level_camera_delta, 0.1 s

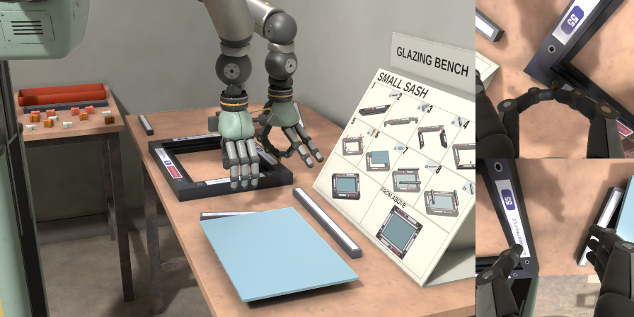R -11 469 1161, 0 100 0, 33 0 -94, 99, tips 0 -59 145, 23 58 147, 0 58 147, -23 58 147. L 96 492 1313, -1 100 0, -80 -1 60, 0, tips 0 9 129, 23 -102 130, 0 -5 131, -23 -102 129. Base. Camera 548, 0 35 94, 100 1 0

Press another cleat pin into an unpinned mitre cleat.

R500500500500500500501t500500500i500500500m500501500r500500500 L498513501t500499499i500506505m500503498r500505504 B500500500
